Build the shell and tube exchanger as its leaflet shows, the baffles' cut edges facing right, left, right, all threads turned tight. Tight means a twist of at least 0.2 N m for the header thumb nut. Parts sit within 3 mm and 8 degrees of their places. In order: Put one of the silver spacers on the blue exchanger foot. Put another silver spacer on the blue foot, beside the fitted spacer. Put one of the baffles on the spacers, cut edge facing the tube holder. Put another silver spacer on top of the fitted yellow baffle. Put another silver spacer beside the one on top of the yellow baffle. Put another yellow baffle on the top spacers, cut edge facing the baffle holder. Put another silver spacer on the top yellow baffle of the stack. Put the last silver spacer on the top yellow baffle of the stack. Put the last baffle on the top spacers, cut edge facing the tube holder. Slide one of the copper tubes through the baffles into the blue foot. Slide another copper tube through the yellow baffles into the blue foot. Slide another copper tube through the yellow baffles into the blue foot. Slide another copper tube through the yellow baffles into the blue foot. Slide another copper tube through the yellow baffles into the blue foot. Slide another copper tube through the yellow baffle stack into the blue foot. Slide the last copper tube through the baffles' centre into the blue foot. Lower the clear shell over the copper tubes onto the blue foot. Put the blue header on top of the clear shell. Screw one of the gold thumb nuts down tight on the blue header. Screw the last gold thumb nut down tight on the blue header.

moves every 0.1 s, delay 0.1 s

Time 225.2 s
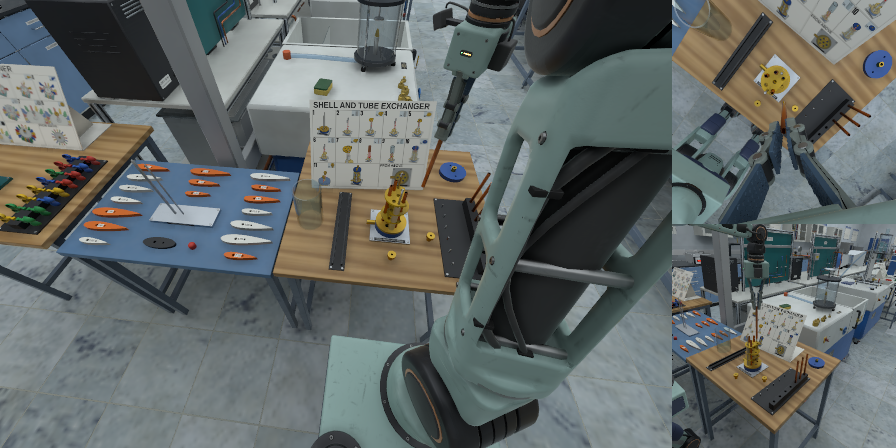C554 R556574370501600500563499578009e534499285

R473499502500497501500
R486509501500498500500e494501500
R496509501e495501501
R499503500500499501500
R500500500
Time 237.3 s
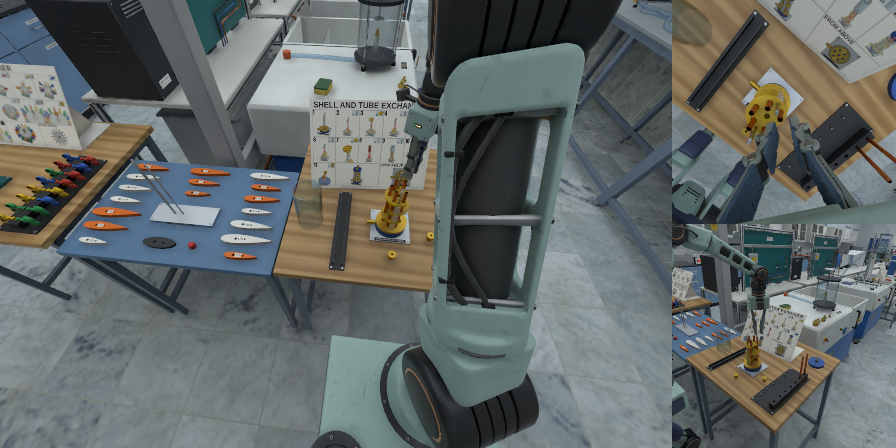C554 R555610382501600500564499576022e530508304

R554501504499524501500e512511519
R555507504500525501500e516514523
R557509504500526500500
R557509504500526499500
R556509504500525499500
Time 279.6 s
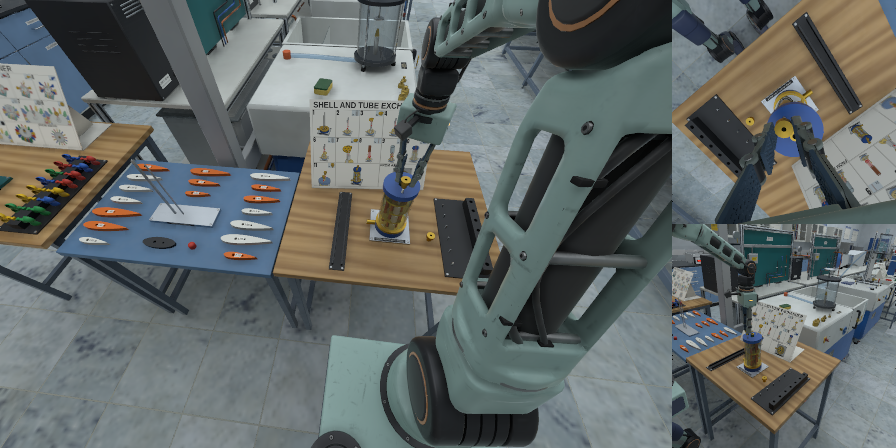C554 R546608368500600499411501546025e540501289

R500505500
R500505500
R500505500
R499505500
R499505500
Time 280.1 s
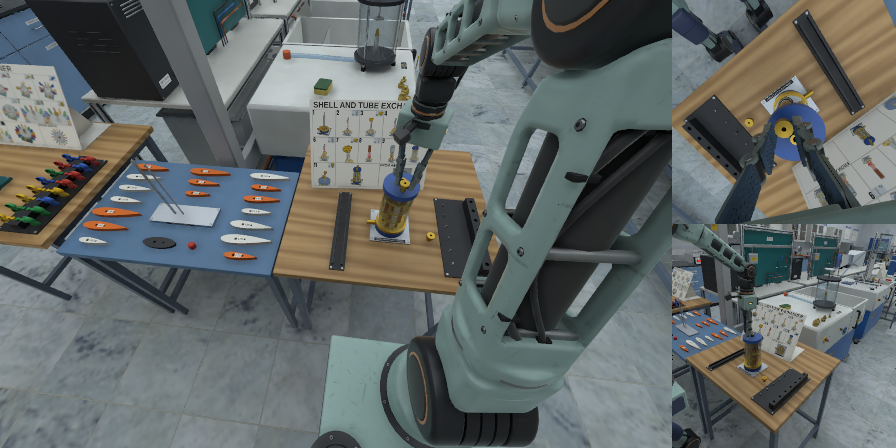C554 R546611368500600499411501546025e540501290

hold
hold
hold
R499500499500522500500
R499500499501544500500
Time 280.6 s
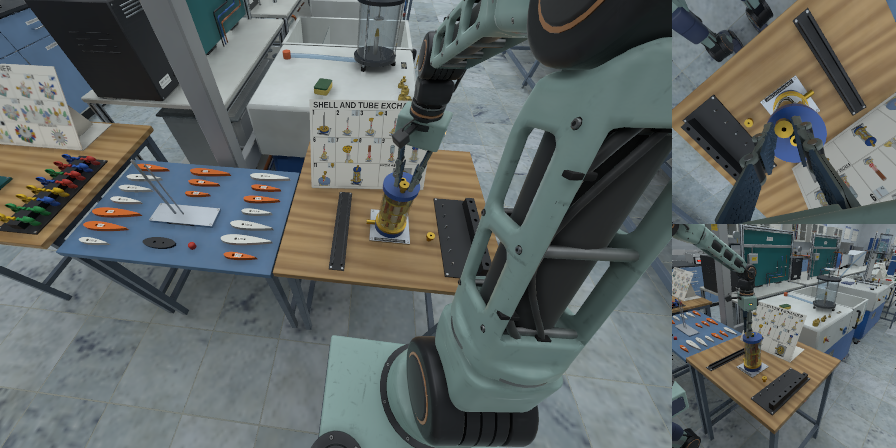C554 R546612368501600500418501557024e539501291

R499500499500552500500
R499500500500552501500
R499500500500552501500
R499500500500553500500
R499500499500553500500
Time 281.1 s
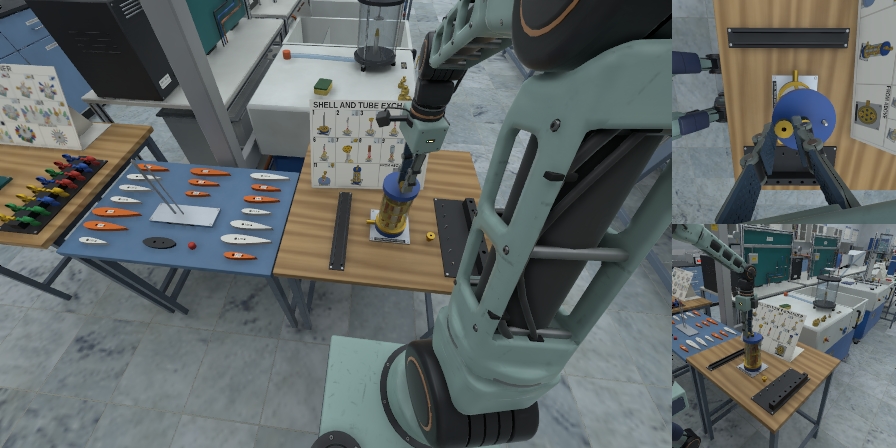C554 R546612368501600500504500600024e537501291

R499500499500552501500
R499500499500552500500e491501501
R499500499500552500500
R499501499500552500500
R499501499500552500500
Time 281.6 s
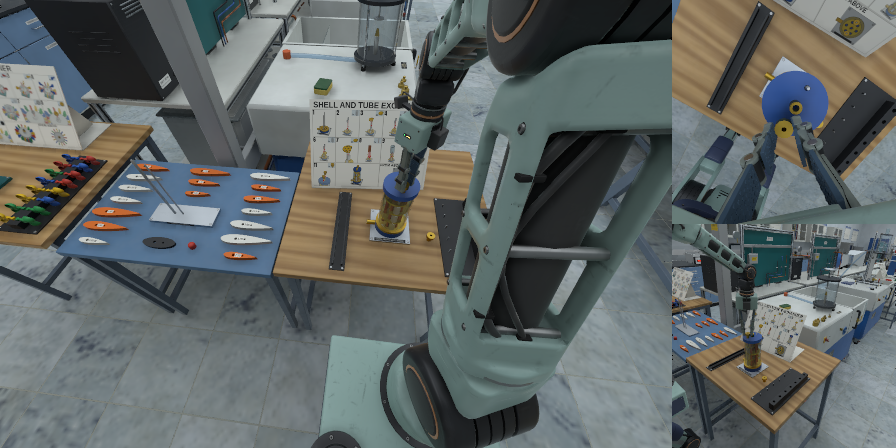C554 R546612368500600500586500551024e533502291

R499501499500553500500
R499501499500552500500
R499501499500552500500
R499501499500553500500
R499501499500552500500e488502502
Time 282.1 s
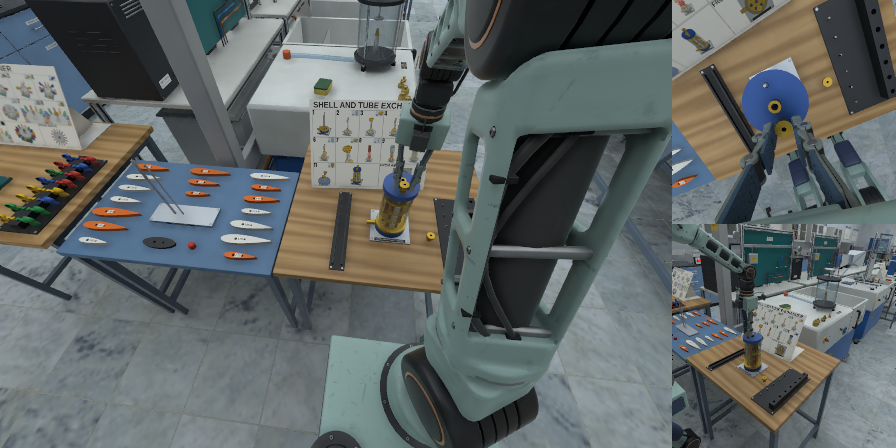C554 R546612368500600500589500455024e529502292

R499501499500552500500
R499501499500552500500
R499501499500552500500
R499501499500552500500
R499501499500552500500
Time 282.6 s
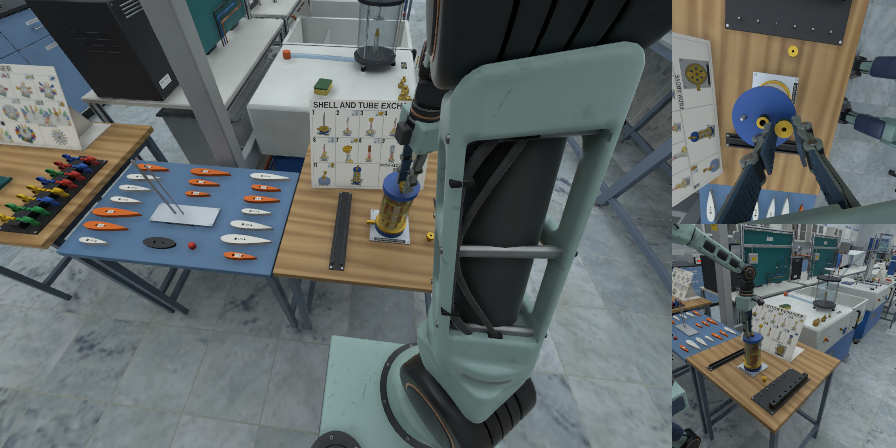C554 R546612368501600500511500401024e523503292

R499501499500553500500
R499501499500553501500e484505504
R499501499500552500500
R499501499500552500500
R499501500500553500500
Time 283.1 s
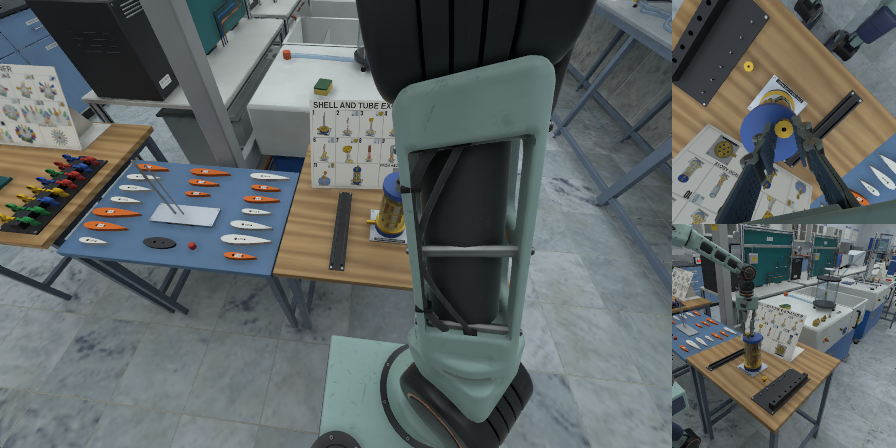C554 R546612368500600500422500438024e515506294

R499501500500549500500
R499501500499529500500
R499501500499510500500
hold
R499501499500500500500
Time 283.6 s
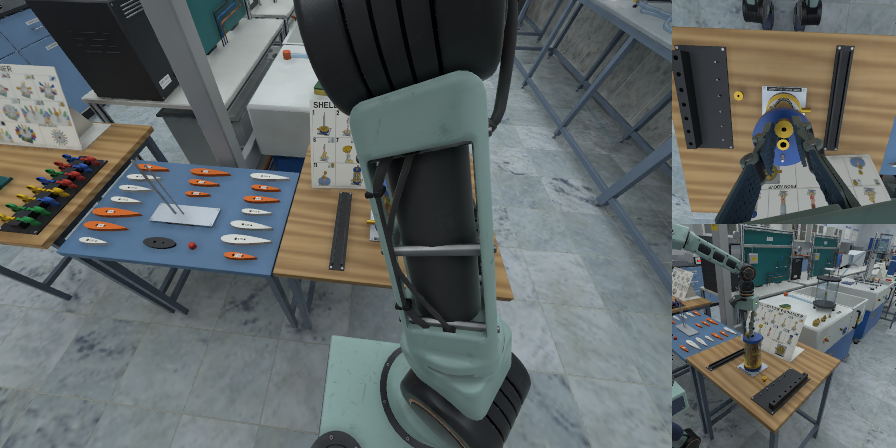C554 R546612368501600500402500480024e511508295

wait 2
R500500500500498500510
R500500499500494500500
R500499500500476500500
R501499500500456500500
R501499500500447500500
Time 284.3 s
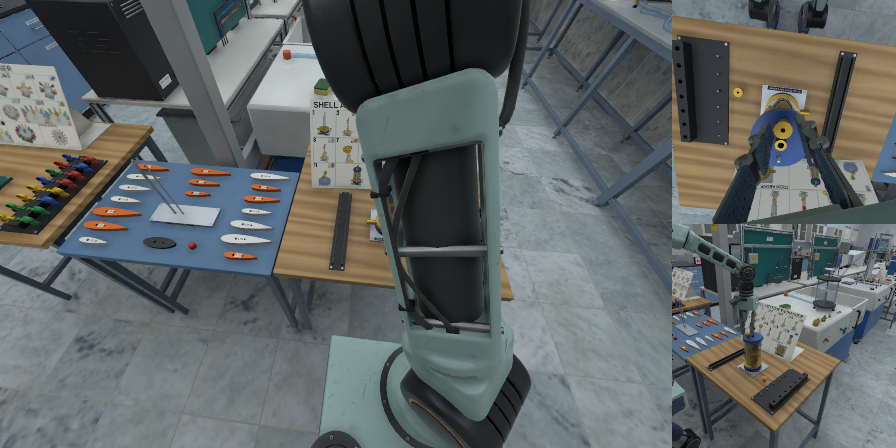C554 R546612368500600500410500456035e515506294

R500500500500447500500
R500500500500446500500
R501500500500446500500
R500499500500447500500
R500500500500447500500e509498499
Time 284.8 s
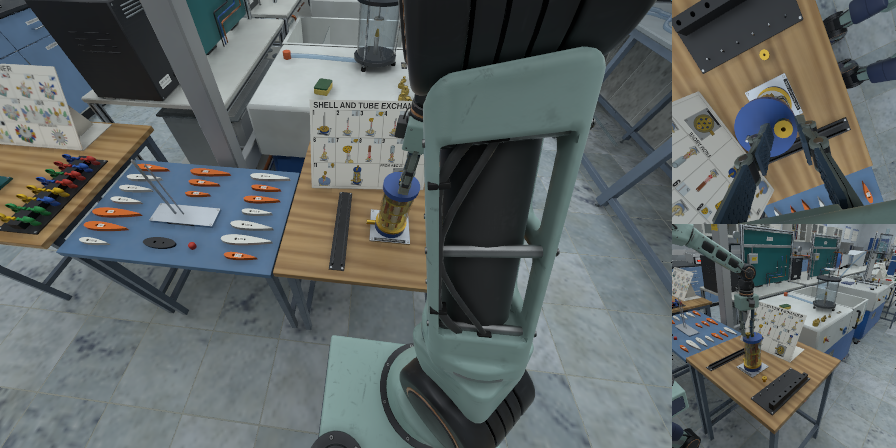C554 R546612368501600500492500400035e523503292

R500500500500446500500
R500500500500446500500
R500499500500446500500
R500500500500446500500
R500500501499447500500
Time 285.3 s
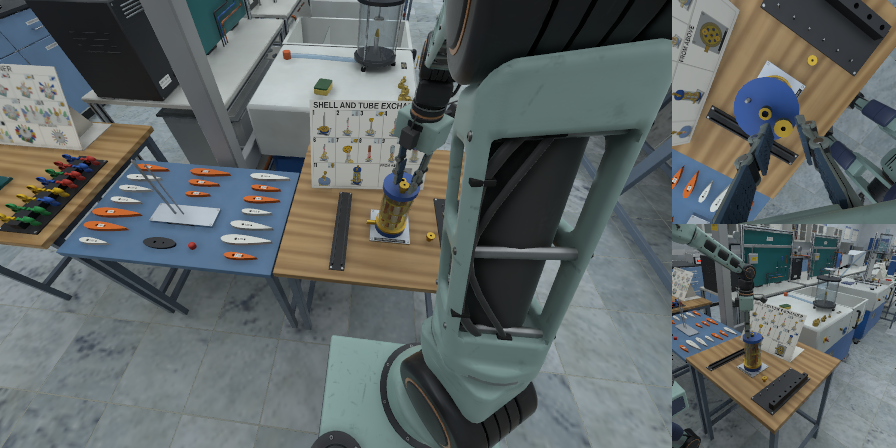C554 R546612368501600500581500442035e529502291

R500500500499447500500
R500500500500447500500
R501500500500447500500
R500500500500447500500
R500500500500446500500
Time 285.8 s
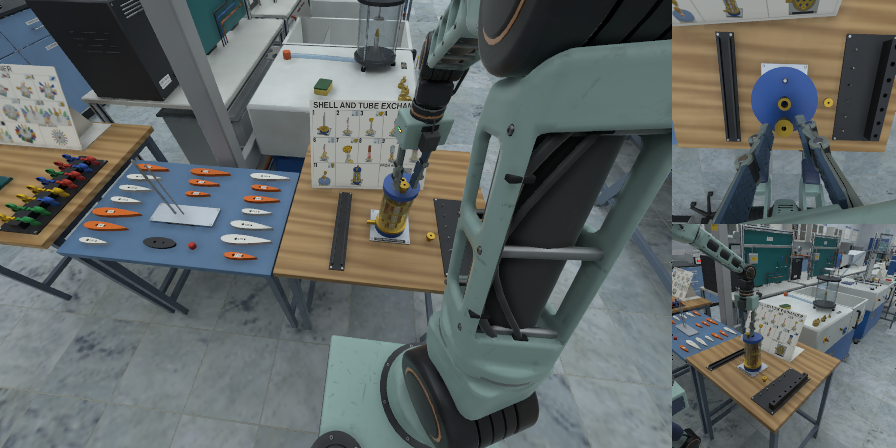C554 R546612368501600500592499539035e533502291

R500500499500447500500e503500500
R500500500500446500500
R500500500500446500500
R501500500500446500500
R500500500500446500500
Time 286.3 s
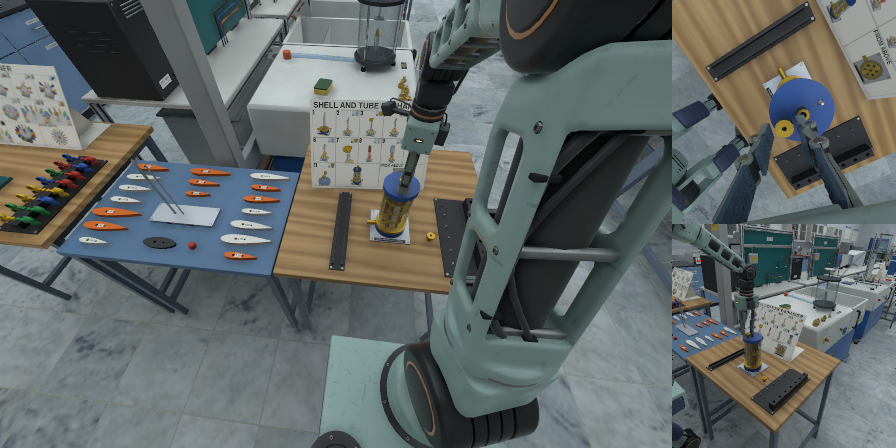C554 R546612368500600500514500599035e536501291

R500500500500447500500
R500500500500446500500
R500500500500446500500
R500499500500447500500
R500499500500450500479
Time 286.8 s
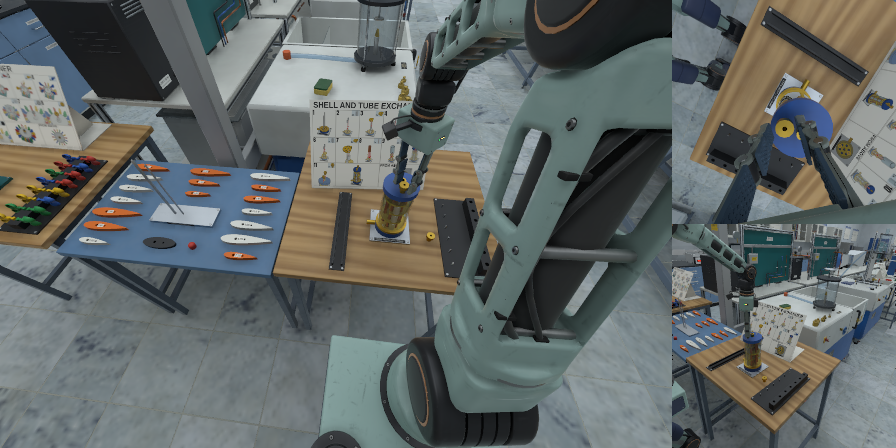C554 R546612368500600500423500563035e540501291

R500500500500470500500
R500501500500495500500
R500500500500523500500
R500501500500544500500
R500501500500553500500
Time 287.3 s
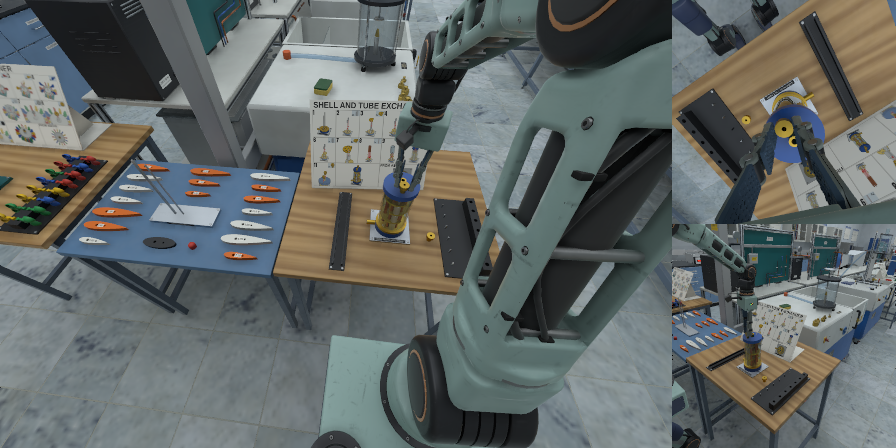C554 R546612368500600500411500545025e541501291

R500500500500554500500e491501500
R500501500500553500500
R500501500500553500500
R501501499500554500500
R500501499500554500500
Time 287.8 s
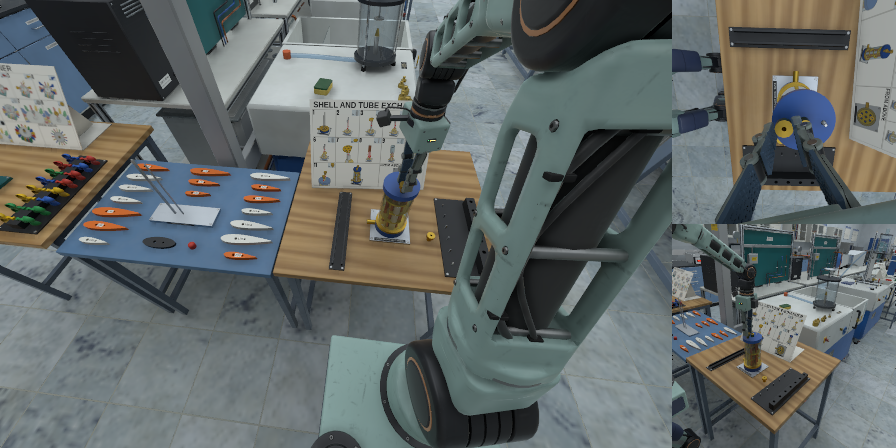C554 R546611368500600500502500600024e536501291

R500501499500554500500
R500501499500554500500
R500501499500553500500
R500501499500553500500
R500501499500554500500e490501502
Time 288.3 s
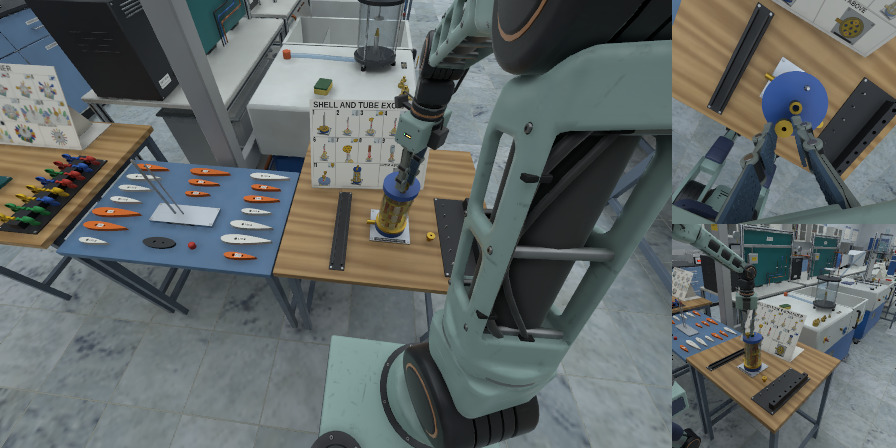C554 R546611368500600500586500550024e533502291

R500501499500554500500
R500501499500554500500
R500501499500554500500
R500501499500554500500
R500501499500554500500
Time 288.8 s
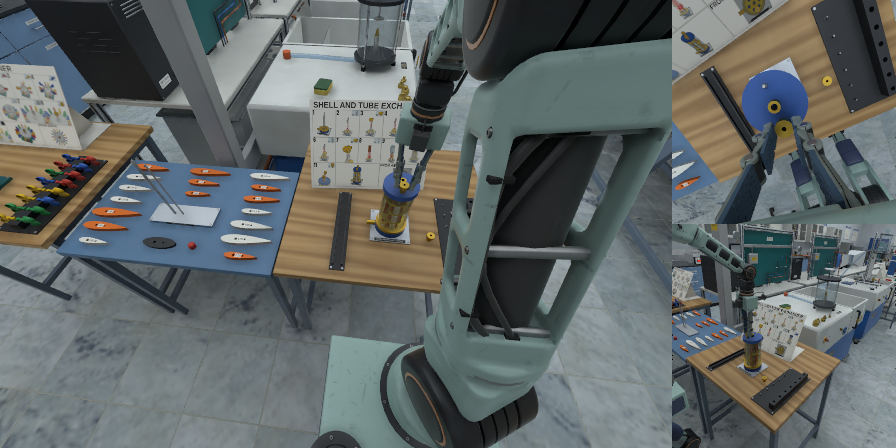C554 R546612368500600500588500452024e528502292

R500501499500554500500
R500501499500554500500e487503502
R500501499500553500500
R500501499500554500500
R500501499500554500500
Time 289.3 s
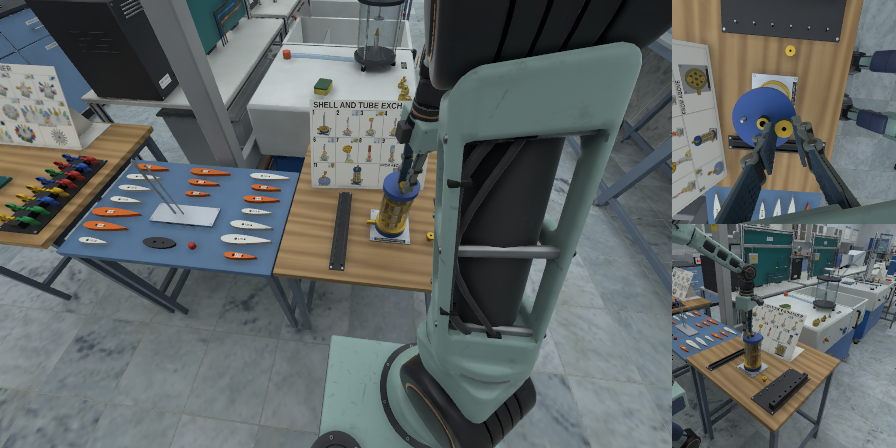C554 R546612368501600500514500401024e524503292

R500501499500553500500
R500501499500554500500
R500501500500554500500e481507505
R500501500500554500500
R500501500500550500500
